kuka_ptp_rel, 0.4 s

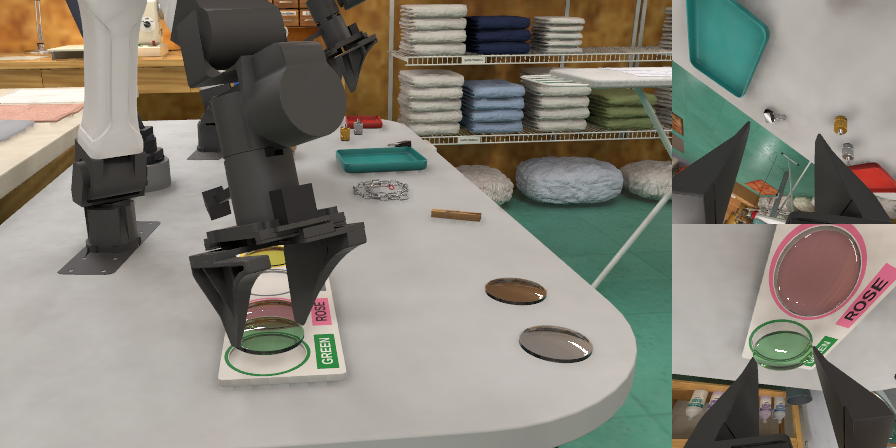R joints -49 18 104 40 91 1, 306 -587 35, 20 -26 -95, 76 64 -1, 64. L joints -9 -13 117 51 83 26, 343 305 127, 44 -5 -90, -49 83 -29, 75. Camera 392 -1111 303, -4 95 -32, 100 4 -1

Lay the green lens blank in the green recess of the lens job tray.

R: PTP_REL {A1 -0.32, A2 0.28, A3 0.10, A4 -0.78, A5 -0.22, A6 -0.11}
R: GRIP(60.9)
